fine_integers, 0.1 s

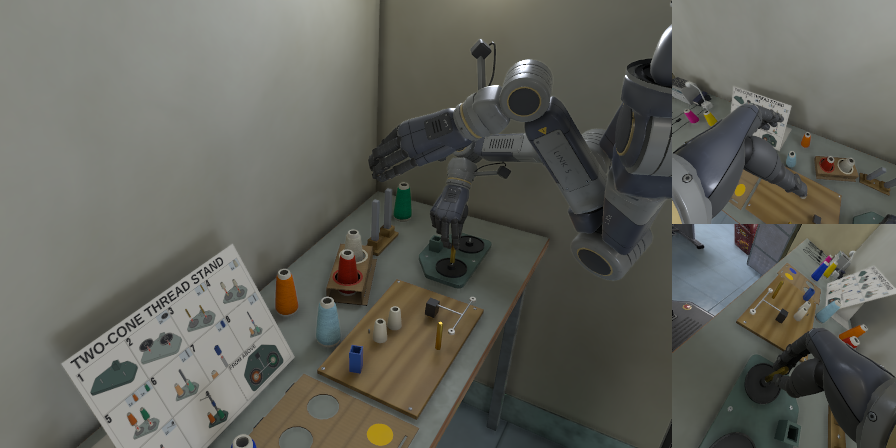R 472 -213 83, -9 5 -99, 0 100 5, 3, tips 15 35 125, 24 52 126, 6 54 125, -10 43 56, -22 42 51. L 452 119 452, 44 -41 -80, -73 -69 -4, 96, tips 15 12 123, 21 -106 124, 4 -106 125, -13 -107 122, -28 -104 102. Base. Camera 78 919 865, 47 -71 -53, -84 -54 -2
47200,-21340,8313,16,-30514,-714,299,1504,3503,12472,2371,5195,12553,558,5410,12546,-1038,4337,5551,-2195,4209,5052,45185,11890,45233,25553,-11239,8798,9600,1502,1198,12309,2111,-10565,12424,399,-10619,12530,-1257,-10691,12154,-2816,-10436,10223,0,0,0

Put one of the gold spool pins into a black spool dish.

47268,-21297,7636,9,-30584,-731,0,1745,4639,12139,2189,4354,12178,549,5066,12385,-1061,4370,5527,-2123,4123,5129,45193,11877,45236,25552,-11238,8798,9600,1501,1195,12310,2112,-10562,12425,399,-10616,12531,-1257,-10691,12154,-2816,-10435,10223,-3,11,-3
